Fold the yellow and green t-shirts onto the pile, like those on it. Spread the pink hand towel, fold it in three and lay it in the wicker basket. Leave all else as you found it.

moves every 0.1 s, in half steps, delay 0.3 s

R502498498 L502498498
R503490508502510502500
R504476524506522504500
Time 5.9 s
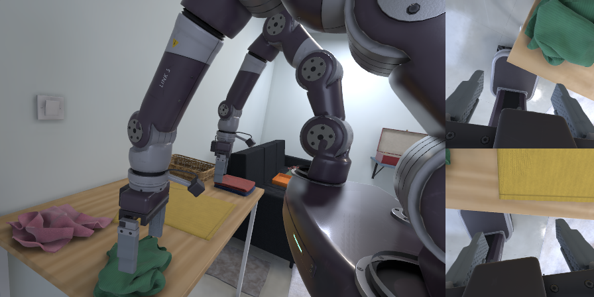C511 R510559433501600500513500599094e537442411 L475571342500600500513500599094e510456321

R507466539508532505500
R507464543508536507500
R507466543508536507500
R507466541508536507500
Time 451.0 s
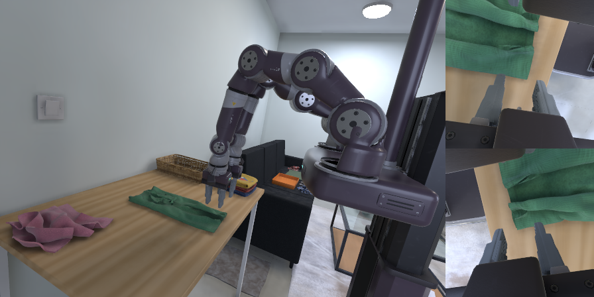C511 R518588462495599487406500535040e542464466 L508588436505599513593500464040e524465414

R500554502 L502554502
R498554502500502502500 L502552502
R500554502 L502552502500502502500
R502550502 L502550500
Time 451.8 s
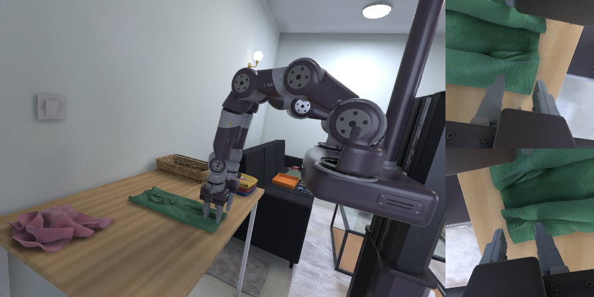C511 R517606463495599487407500536040e537481468 L508606437505599513593500463040e521482417

R500520498 L500518500
R502506500 L502506498
hold
hold
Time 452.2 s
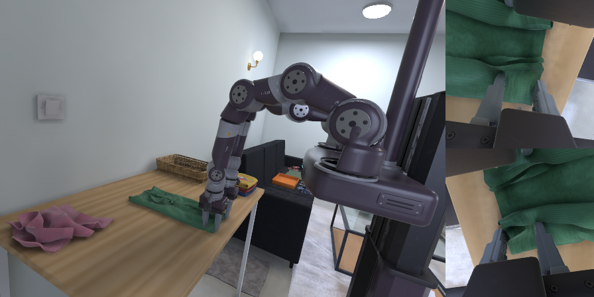C511 R517612463495599487407500536040e536487468 L508612437505599513593500463040e521488417

hold
hold
R502506498500500498495 L502504498500500498495
hold
R506506498498500498495 L500504500500500500495
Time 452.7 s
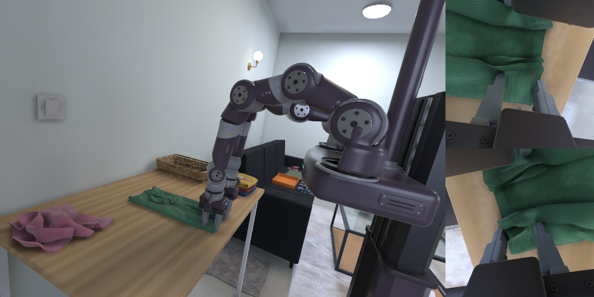C511 R517612463494599487407499536040e536487468 L508612437505599513593500464040e521488417

hold
R506504498498500498495 L502504498500500500495
hold
R508506497500502498495 L502504498502500500495
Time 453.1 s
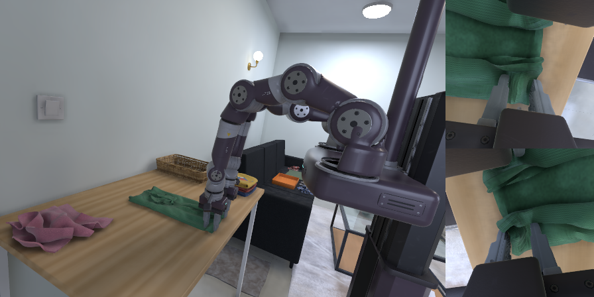C511 R517612463494599487407499536030e536487468 L508612437505599513593500463031e521488417

hold
R508506497498500498495 L502504500500500500495
hold
R506506498498500498495 L502504500500500500495
